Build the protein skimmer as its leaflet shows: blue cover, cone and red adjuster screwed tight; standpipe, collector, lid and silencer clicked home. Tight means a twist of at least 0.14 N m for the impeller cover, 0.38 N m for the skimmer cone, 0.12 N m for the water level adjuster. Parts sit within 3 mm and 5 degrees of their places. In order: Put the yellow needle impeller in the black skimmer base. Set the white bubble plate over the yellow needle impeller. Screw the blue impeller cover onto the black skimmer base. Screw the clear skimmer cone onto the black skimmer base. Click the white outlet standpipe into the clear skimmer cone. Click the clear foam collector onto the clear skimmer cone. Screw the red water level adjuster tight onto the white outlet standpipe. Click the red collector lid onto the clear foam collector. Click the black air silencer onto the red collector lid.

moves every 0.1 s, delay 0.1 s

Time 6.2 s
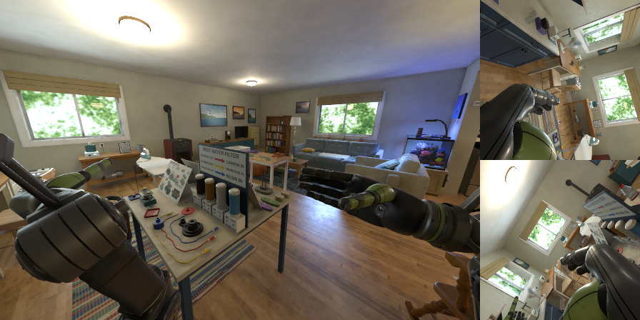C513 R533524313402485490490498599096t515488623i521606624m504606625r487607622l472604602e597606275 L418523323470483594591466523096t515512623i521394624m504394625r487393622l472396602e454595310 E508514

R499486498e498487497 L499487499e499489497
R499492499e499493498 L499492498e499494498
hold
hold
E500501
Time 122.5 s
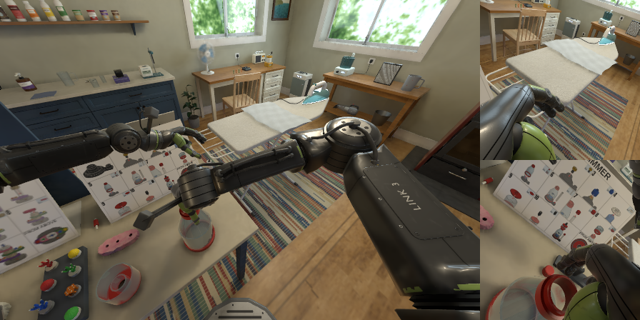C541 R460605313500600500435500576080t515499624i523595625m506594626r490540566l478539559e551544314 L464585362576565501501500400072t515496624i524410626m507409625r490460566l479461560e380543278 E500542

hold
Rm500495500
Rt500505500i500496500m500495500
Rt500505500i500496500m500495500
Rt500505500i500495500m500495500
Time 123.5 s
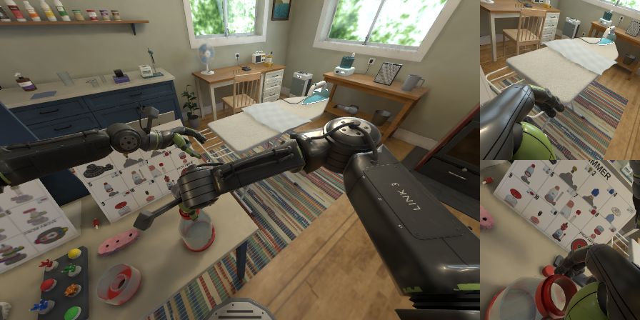C541 R460605313500600500435500576054t515512624i523581625m506582626r490540566l478539559e551544314 L464585362576565501501500400072t515496624i524410626m507409625r490460566l479461560e380543278 E500542

Rt499500500i501500500m500499500
Rt500514498i500493499m500491498r500500499l501500499
Rt502529494i499486498m500484496r500500497l501500497
Rt503539489i498481496m500480494
Rt503537490r500500497
Rt503538489i498479496m499479494r500500497l500500498
Rl500500498
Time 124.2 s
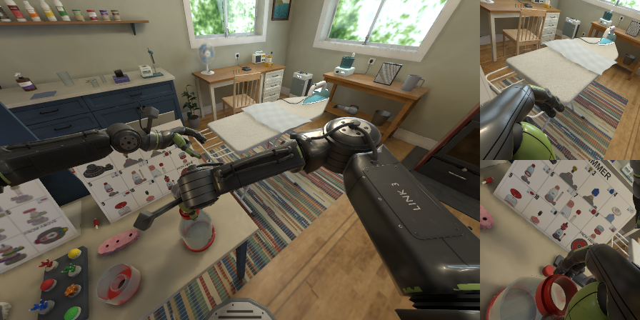C541 R460605313500600500435500576050t515515624i524579625m506581625r490540563l479539557e551544314 L464585362576565501501500400072t515496624i524410626m507409625r490460566l479461560e380543278 E500542

Ri498480496r500500497l501501498
R502497499r500500497l501501498 L501499499500500501500t500497500i500503500m500503501
R502490500e501492499 L501502502500500505500t500492500i500502500m500504500r500500499l500500499e505494506
R506482502t503539488r500501497l500500498e505487499 L502505505500501510500t500495500i500503500m500505500l500501500e509488509
R523479510501504500500e521487498 L503511510500502518500i500504500e516486518
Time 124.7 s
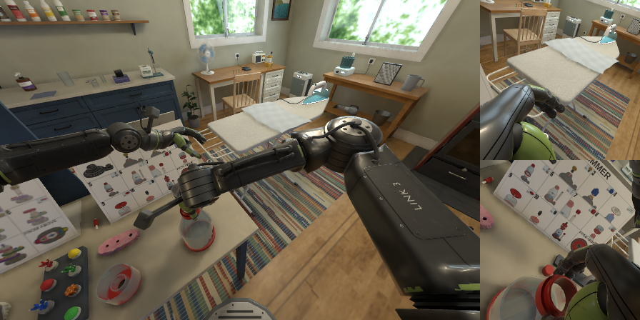C541 R461604313500600500435500576049t515515624i524578625m505580625r491540559l479540554e552542314 L464586363574567501501500400067t515494624i524412626m506412625r490460566l479461559e381542279 E500542

R541479518500507500500e538489497 L503518516500502526500t500492500i500505500m500505500r500500499l500500499e525483525
R551482525500508500500r499501499l500501499e546490494 L504522520501502531500t500497500i500503500r500500501l500499500
R554486526500509500500e548493491 L503523521502503533500t500496500i500504500m500505500r500500501
R555487526500509500500e547497488 L502522521502503533500t500499500i500504500m500504500r500500501l501500501
R553488525500509500500r500501499l500501499e546497485 L501520518502502530500i500504500
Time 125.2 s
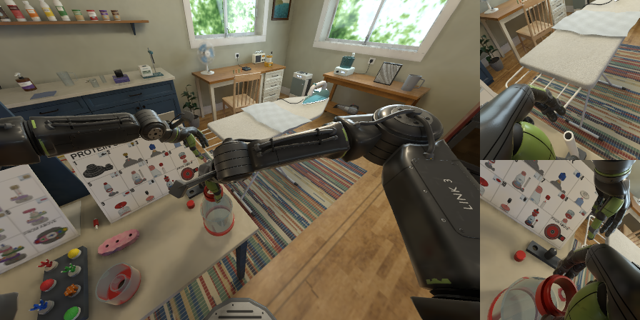C541 R481595324500600500445500584049t515515624i524578625m505580625r490541557l479541552e571537311 L463597372535594498495500400055t515487624i524416626m506418625r490460566l478461559e395533292 E500542

R553488526501509500500e543496482 L501515512502501522500t500494500m500503500r500500499
R554488525500509499500 L501510507501501514500t500501500m500501500r500500499
R553487525500509499500 L500504502501501507500t500501500r500500499
R553487526500510500500 Lt500502500m500499500r500500501
R552487526501509500500e529500479 Lr500500501
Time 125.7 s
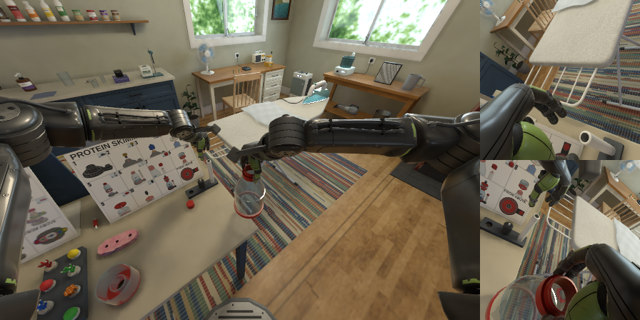C541 R509589339500600500460500592049t515515624i524578625m505580625r490542556l478542551e595536301 L461605378500600500492500400049t515485625i524420626m506422625r490460566l479461560e409530301 E500542

R548488524501508499500e524499481 L500499499
R536491517500506499500e515499487
R523494510500504499500
R510496505
R502497500500501500500
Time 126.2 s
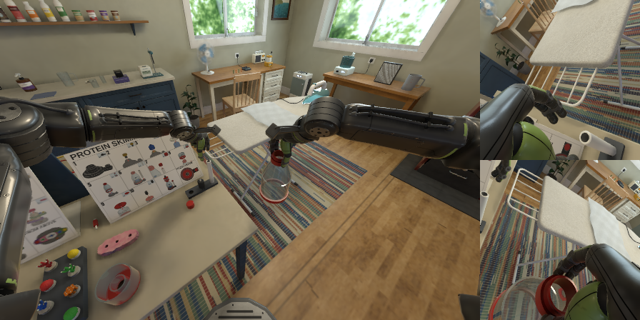C541 R531585351501600500472500596049t515515624i524578625m505580625r490542556l478542551e607536292 L461606379500600500492500400050t515486625i524420626m506421625r490460567l479461560e408530301 E500542

hold
hold
Rt502539488m501480495r500501500
hold
R499498499 L499499499
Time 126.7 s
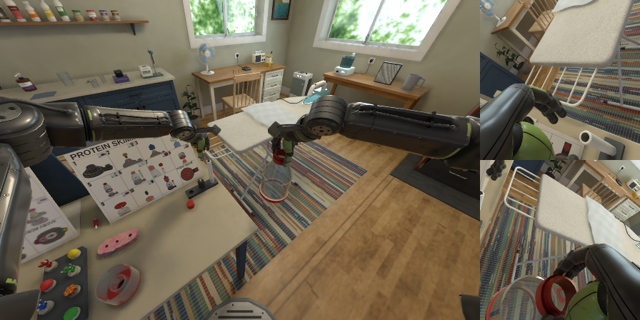C541 R532585351501600500473500596049t515515624i524578625m506580625r490542556l478542551e607536292 L461606379500600500492500400050t515486625i524420626m506421625r490460567l479461560e409530301 E500542

R498498499 L498499498
R498498499 L498499498
hold
hold
L503503498t500499500i500501500
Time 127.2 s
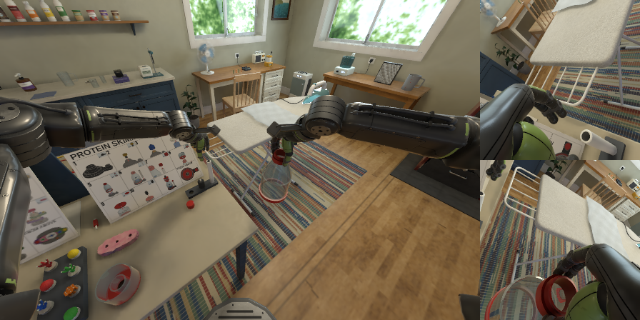C541 R531585351501600500473500596049t514515624i524578625m507580625r490543556l478542551e607536292 L461606378500600500492500400050t515486625i524420626m506421625r490460567l479461560e408530301 E500542

L506509498t500494499i500503499m500503499r500500499l500500499
L508514497t500499500i500501500m500501500l499500500
L508517498t500493499i500504499m500504499l500500499
L506518498t500502500i500501500m500500501l500500501
L502516498l501500500
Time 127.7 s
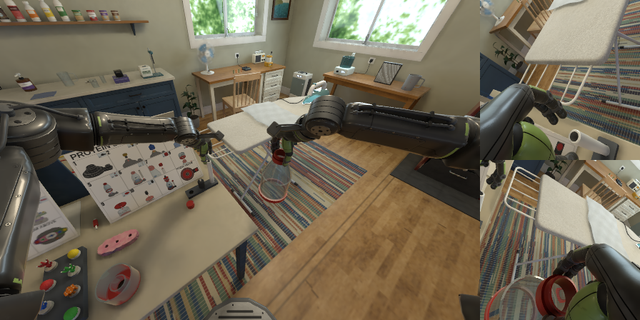C541 R531585351501600500473500596049t514515624i524578625m507580625r490543556l478542551e607536292 L464612378500600500492500400045t515482624i524422625m506423625r490460566l478461559e410533303 E500542

L500514498
Rt505539488m499479494 L500510499i500499500
L500505499
hold
hold
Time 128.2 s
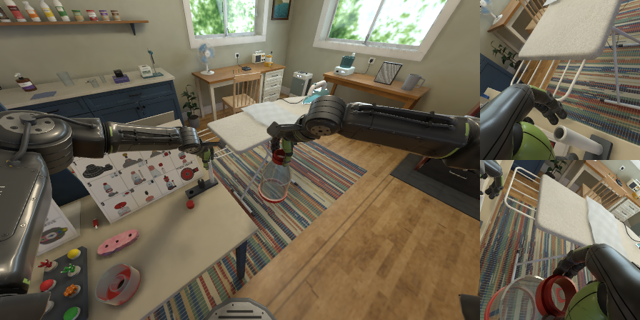C541 R531585351501600500473500596049t515515624i524578625m507580625r490543556l478542551e607536292 L465618378500600500492500400046t515484624i524423625m506423626r490460566l479461559e411537304 E500542

L501499498
L501500498t500495500i500502500m500503499
L501500498i500504500m500505499
Li500504500m500505500
Lt500496500i500504500m500504500
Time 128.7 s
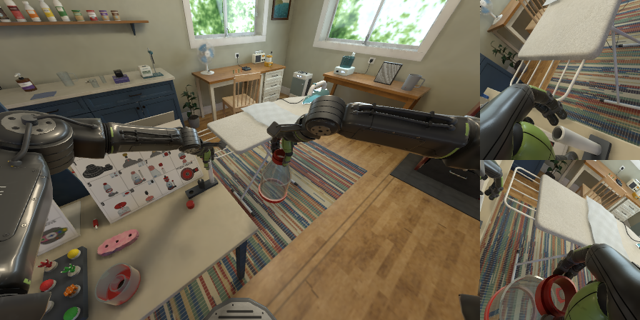C541 R531585351501600500473500596049t516515624i524578625m506580625r490543556l478542551e607536292 L465619378500600500492500400041t515481624i524424625m506425625r490460566l479461559e412537304 E500542

Li500504500m500504500
Lt500497500i500504500m500505500
Lt500497500i500504500
Lt500497500i500504500m500504500
Lt500497500i500504500m500505500
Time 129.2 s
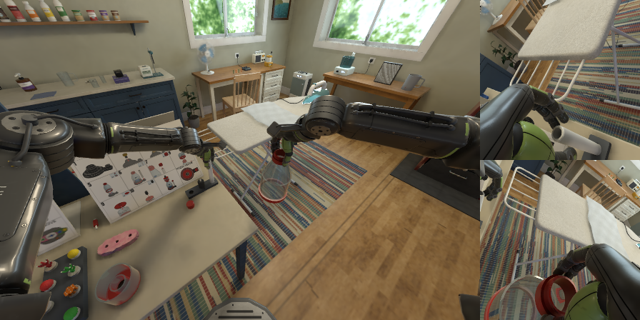C541 R531585351501600500473500596049t516515624i524578625m506580625r490543556l478542551e607536292 L465619378500600500492500400030t515476624i524431625m506432625r490460566l479461559e412537304 E500542

Lt500496500i500504500m500505500
Li500504500m500505500
Lt500496500i500504500m500505500
Lt500496500i500504500m500505500
Li500504500m500505500
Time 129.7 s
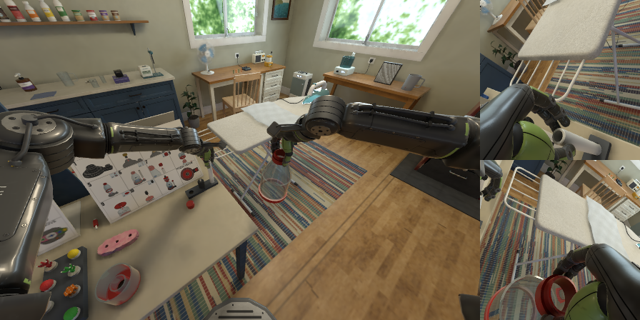C541 R531585351501600500473500596049t516515624i524578625m506580625r490543556l478542551e607536292 L465619378500600500492500400019t515472624i524437625m506439625r490460566l479461559e412537304 E500542

Lt499501500i500504500m500499500
Li500504500m500499499
Li500504500
Li500505500
Li500505500
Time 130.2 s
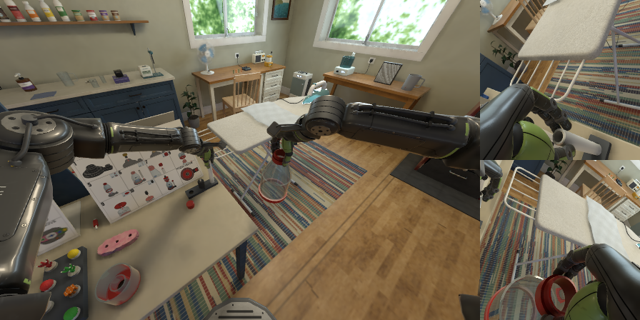C541 R531585351501600500473500596049t516515624i524578625m506580625r490543556l478542551e607536292 L465619378500600500492500400017t515473624i524442625m506439625r490460566l479461559e412537304 E500542

Lt500497500i500501500
Lt501491498i499501499m500502499
Lt501490498i499501499m500503499r500500497l500500497
Li499503498
Lt501492498i499505498m499504499r500500497l501500497
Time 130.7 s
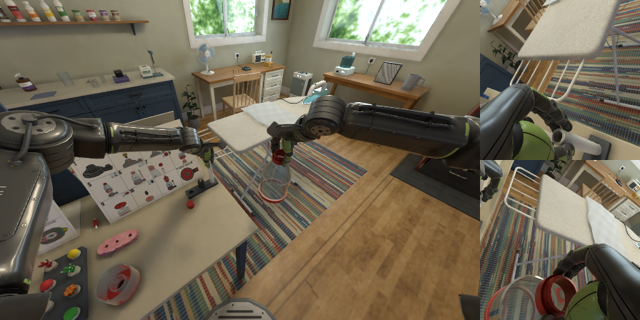C541 R531585351501600500473500596049t516515624i524578625m506580625r490543556l478542551e607536292 L465619378500600500492500400014t515470624i524444626m507439625r490460565l479461559e412537304 E500542

Lt501491498i499506498m499505498r500500497l501499498
Lt501490497l501499498
Lm500505498r500500497l500500498
Lt501492498i499504499m500504499l500500499
Lt500498500i500501500m500501500r500500501
Lt500501500i500499500m500499500l500500501
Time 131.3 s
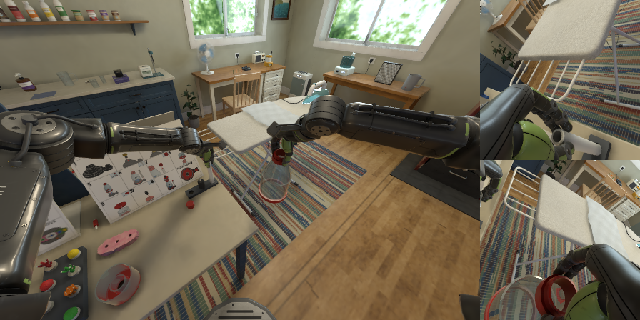C541 R531585351501600500473500596049t516515624i524578625m506580625r490543556l478542551e607536292 L465619378500600500492500400013t515470624i524445625m506440625r490460560l479460554e412537304 E500542

Lt500503500i500497500m500497500
Lt500505500i500495500m500495500
Lt500508500i500486500m500491500r500500502l500500502
Lt500504500i500488500m500493500
Lt500501500i500492500m500496500r500499503l500500503
Lr500500502
